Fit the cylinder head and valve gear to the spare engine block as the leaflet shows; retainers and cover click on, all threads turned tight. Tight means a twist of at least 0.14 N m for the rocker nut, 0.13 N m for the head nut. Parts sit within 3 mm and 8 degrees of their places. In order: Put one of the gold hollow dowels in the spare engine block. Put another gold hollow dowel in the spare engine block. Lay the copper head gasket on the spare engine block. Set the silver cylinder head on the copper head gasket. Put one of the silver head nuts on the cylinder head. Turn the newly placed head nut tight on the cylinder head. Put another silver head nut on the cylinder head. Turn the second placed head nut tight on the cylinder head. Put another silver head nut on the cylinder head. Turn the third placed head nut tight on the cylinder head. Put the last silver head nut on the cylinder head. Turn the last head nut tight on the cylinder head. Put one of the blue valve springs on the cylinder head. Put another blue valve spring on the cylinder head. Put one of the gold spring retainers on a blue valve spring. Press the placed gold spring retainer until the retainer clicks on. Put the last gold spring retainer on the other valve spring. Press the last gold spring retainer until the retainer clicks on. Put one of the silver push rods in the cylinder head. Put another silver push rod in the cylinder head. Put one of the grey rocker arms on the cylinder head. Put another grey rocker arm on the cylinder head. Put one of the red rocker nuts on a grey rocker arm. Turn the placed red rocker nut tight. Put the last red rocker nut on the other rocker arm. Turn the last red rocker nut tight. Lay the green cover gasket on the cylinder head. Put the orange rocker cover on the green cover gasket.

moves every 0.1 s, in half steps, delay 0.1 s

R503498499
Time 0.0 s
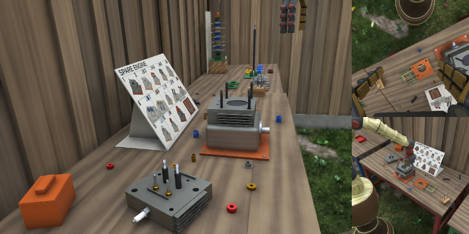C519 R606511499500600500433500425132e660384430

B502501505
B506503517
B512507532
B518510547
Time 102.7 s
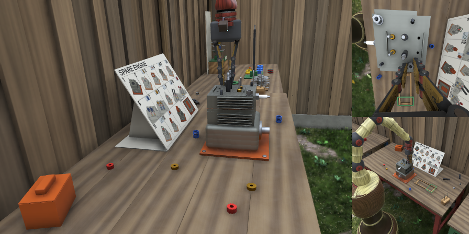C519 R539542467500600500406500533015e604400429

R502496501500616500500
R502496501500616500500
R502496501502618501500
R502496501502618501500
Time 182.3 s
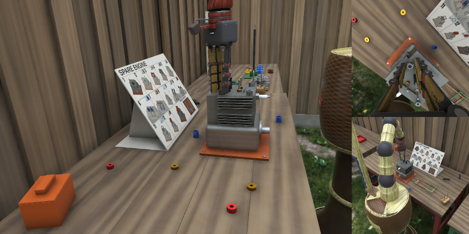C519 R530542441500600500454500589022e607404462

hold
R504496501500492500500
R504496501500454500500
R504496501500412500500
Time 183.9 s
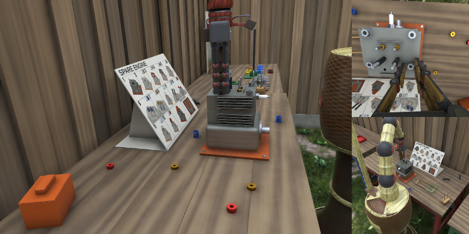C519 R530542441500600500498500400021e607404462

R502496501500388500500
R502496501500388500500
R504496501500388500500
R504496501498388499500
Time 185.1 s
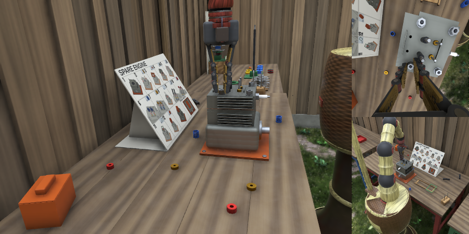C519 R530542441499600500600501496016e607404462

hold
hold
hold
R504496501500546500500
R504496501500592500500
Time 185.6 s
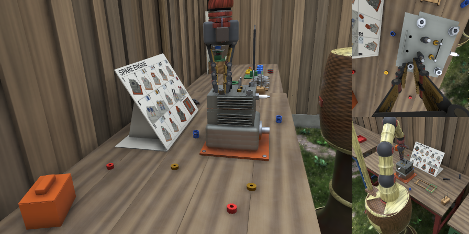C519 R530542441499600500600501492015e607404462

R504496501500610500500
R504496501500612500500
R504496501500612500500
R504496501500612500500
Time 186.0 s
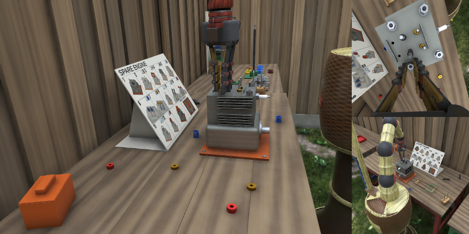C519 R530542441500600500570500429015e607404462

R502496501500612500500
R502496501500612500500
R502496501500612500500
R502496501499614502500
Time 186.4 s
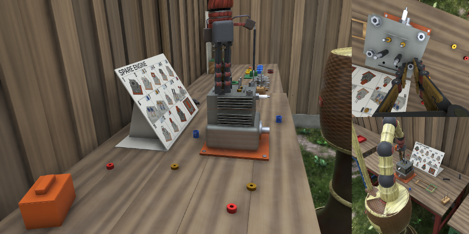C519 R530542441500600500494500400015e607404462

R502496501501614503500
R502496501502612501500
R502496501500612500500
R501496503500612500500
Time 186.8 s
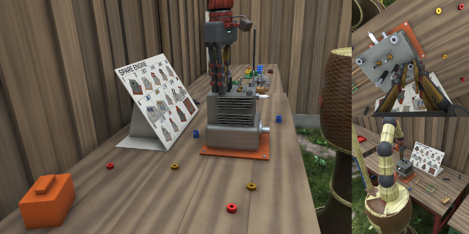C519 R530542440500600500416500446015e607404461

R501496503499612502500
R501496503501612503500
R501496503502612501500
R501496503500612500500
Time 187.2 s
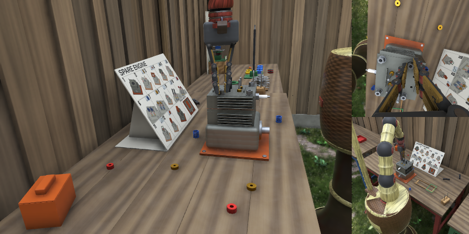C519 R530542440500600500401500516015e607404462

R503496503500612500500
R503496503502604501510
R503496503502566501506
hold
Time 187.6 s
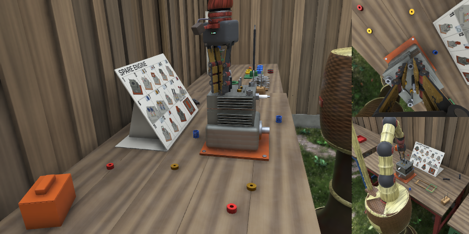C519 R530542440500600500444500583015e607404462

R503496503500504500500
R504498501500494500500
R503498499500456500500
R504496499500416500500
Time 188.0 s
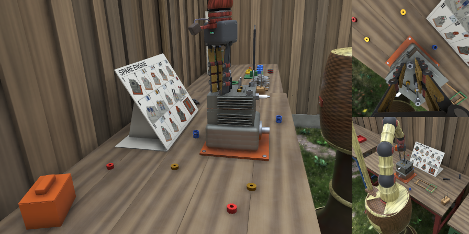C519 R530542441500600500449500586022e607404462

R504496501500398500500
R504496501500396500500
R504496501498394499500
R501496503498394499500
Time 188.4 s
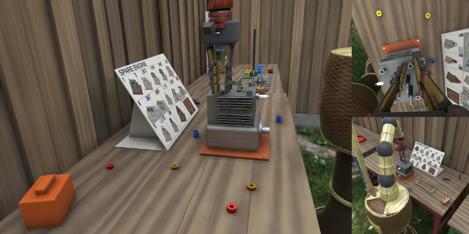C519 R530542440500600501407500537021e607404461

R501496503500396500500
R504496501500396500500
R504496501498394499500
R504496501498394499500
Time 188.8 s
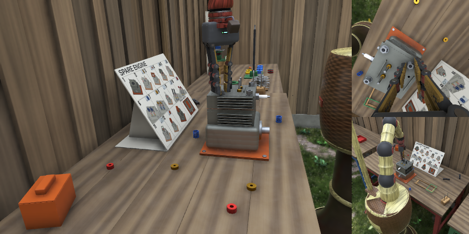C519 R530542440500600500408500461021e607404461

R501496503500396500500
R501496503500396500500
R502496501500394500500
R504496501500394500500
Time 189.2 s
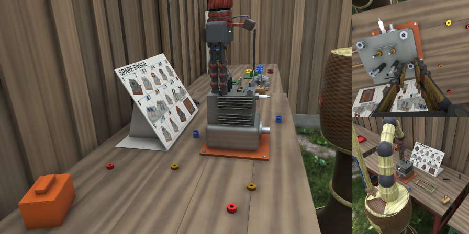C519 R530542441500600500463500407021e607404462

R504496501498396499500
R502496501498402499487
R501496503500438500500
hold
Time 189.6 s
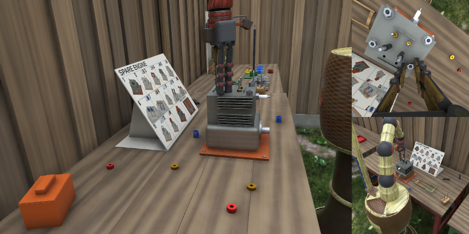C519 R530542441500600500538500407021e607404462

hold
R504496501499500502500
hold
hold
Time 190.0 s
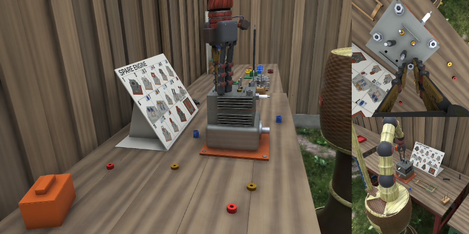C519 R530542441500600500547500412016e607404462

hold
R502496501500508500500
R502496501500542500500
R504496501500582500500
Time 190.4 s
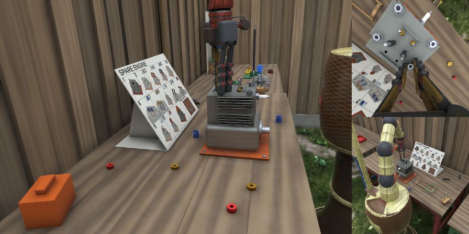C519 R530542441500600500545500411015e607404462

R502496501500600500500
R502496501500602500500
R502496501500602500500
R502496501500604500500
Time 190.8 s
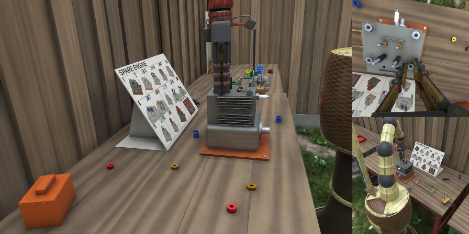C519 R530542441500600500479500402015e607404462

R502496501500604500500
R502496501502604501500
R502496501502604501500
R501496503501602503500
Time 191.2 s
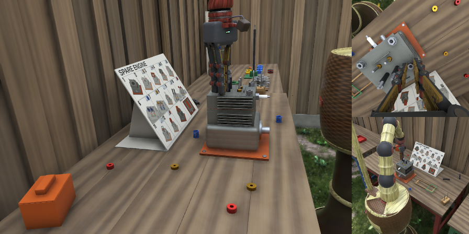C519 R530542440500600500417500445015e607404462

R501496503499602502500
R501496503499604502500
R501496503500604500500
R501496503502604501500
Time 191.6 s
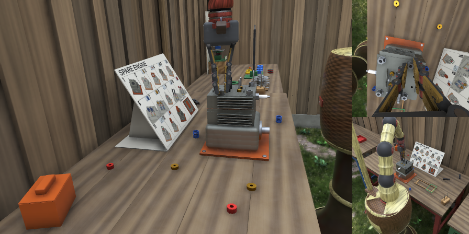C519 R530542440500600500402500518015e607404462

R501496503502604501500
R502496501501596503500
R502496501500560500500
R503496503500524500500
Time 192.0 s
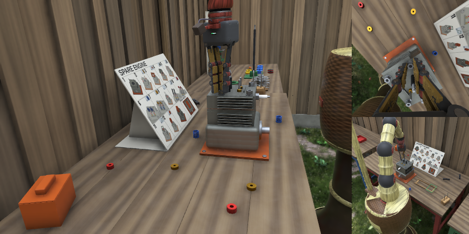C519 R530542440500600500440500580016e607404461

R503496503
hold
R503496503500500500510
R503496503500500500506
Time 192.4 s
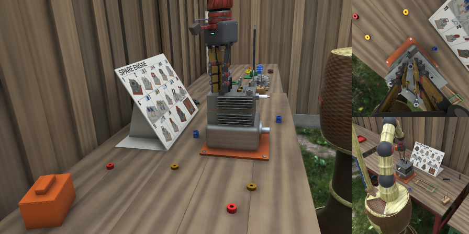C519 R530542440500600500449500586015e607404462

hold
hold
hold
hold
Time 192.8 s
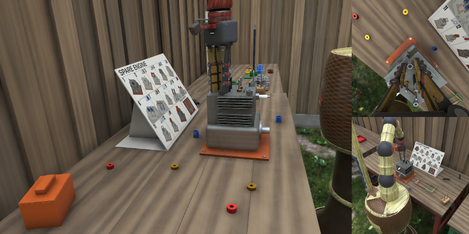C519 R530542441500600500449500586021e607404462

hold
hold
R504482501
R504464501
R502434501
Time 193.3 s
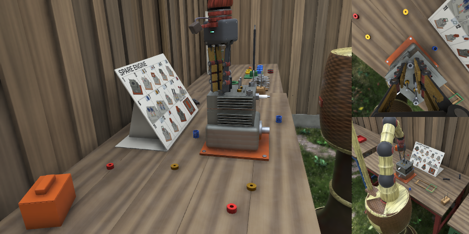C519 R530540440500600500449500586021e607404462

R507414505500498500513
R532414524500486500500
R563432549500474500500
R588466568500468500500
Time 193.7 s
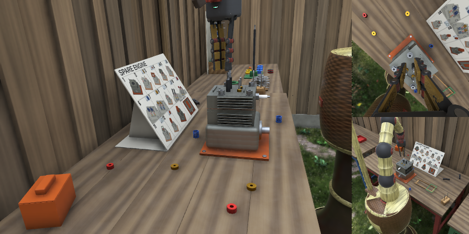C519 R534525444500600500443500582023e616396465

R600496577500464500500
R603518580501464498500
R599526579501464498500
R600534577501464498500
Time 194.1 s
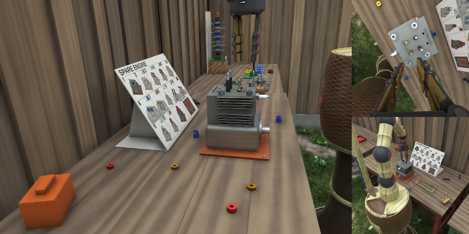C519 R555525460499600499424500565034e632387473

R598540576501464498500
R595550573503464499500
R592562570503464499500
R582576562503464499500
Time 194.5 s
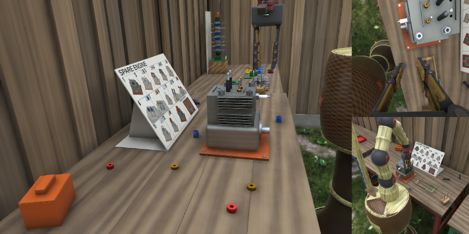C519 R578537478500600500408500539034e643386479

R571590556500464500500
R558604545500464500500
R545610535502466501500
R530610522502468501500
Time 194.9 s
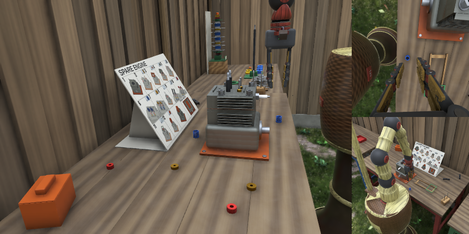C519 R589556487500600499401500516034e636391483

R520602514502470501500
R510578508502478501500
R505550504502484501500
R502528501
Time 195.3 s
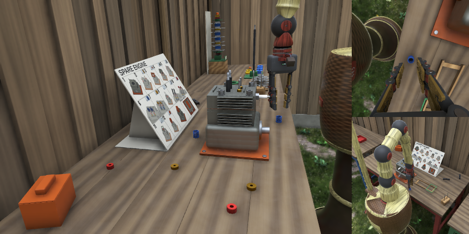C519 R592576490501600500400501497034e620405487

R504514499
R502504501499500502500
hold
hold
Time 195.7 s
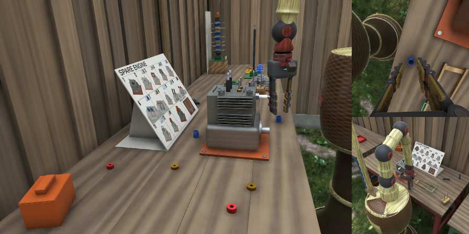C519 R592579490500600500400500494034e616408487

hold
hold
hold
R500498500
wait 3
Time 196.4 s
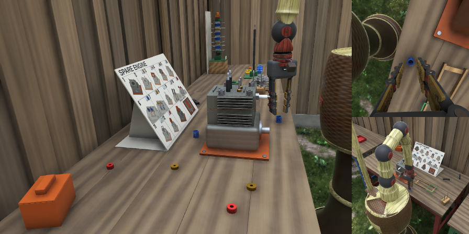C519 R592579490500600500400500494034e616408487

R501510496
R501522492
R502526494
R503522499
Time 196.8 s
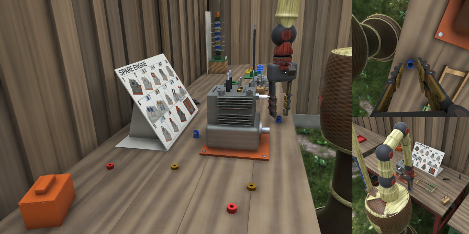C519 R592583489500600500400500494034e614411486

R504512501
hold
hold
R502496501500500500481
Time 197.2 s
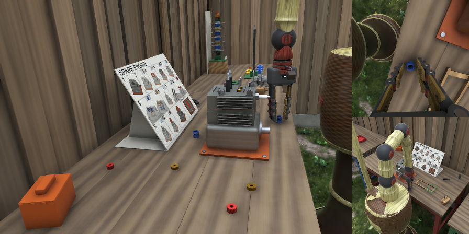C519 R592585489500600500400500494034e612414487

hold
hold
hold
hold
